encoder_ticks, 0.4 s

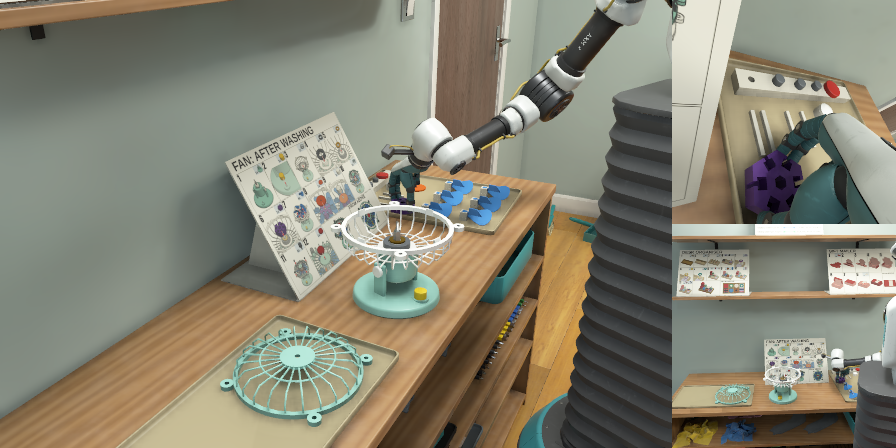R joints -8 35 81 -1 -84 108, 277 -573 31, 0 0 -100, -29 -96 0, 55, tips 15 12 124, 24 81 125, 6 81 125, -10 41 57, -21 41 52. Torso joints 455. Base. Camera 1295 485 627, -55 -73 -41, -79 61 -2
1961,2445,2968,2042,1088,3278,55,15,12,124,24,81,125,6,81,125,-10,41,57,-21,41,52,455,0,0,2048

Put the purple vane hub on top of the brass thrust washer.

1934,2489,3043,2086,1034,3291,40,16,30,122,23,71,124,6,72,123,-10,42,56,-21,41,51,455,0,0,2048
